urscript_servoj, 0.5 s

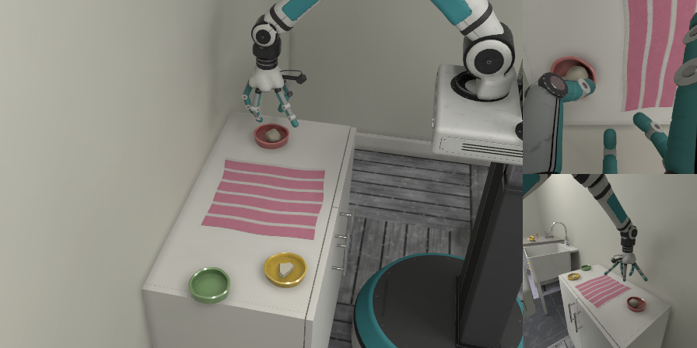R joints 0 38 97 1 45 -37, 622 -1 166, 0 1 -100, 81 59 0, 65, tips 0 -42 147, 113 -37 129, 24 32 147, -23 32 147, -113 -37 129. Torso joints 760. Camera 261 1506 1182, 19 -75 -63, -97 -24 -1
servoj([0.0066, 0.6709, 1.6936, 0.0103, 0.7786, -0.6391])
rq_move(150)
set_thumb([0.000, -0.042, 0.147])
set_index([0.113, -0.037, 0.129])
set_middle([0.024, 0.032, 0.147])
set_ring([-0.023, 0.032, 0.147])
set_little([-0.113, -0.037, 0.129])
set_torso([0.760])

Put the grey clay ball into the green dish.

servoj([0.1322, 0.8023, 1.6577, -0.0020, 0.6800, -0.5058])
rq_move(152)
set_thumb([0.000, -0.040, 0.147])
set_middle([0.023, 0.032, 0.147])
set_ring([-0.023, 0.032, 0.146])
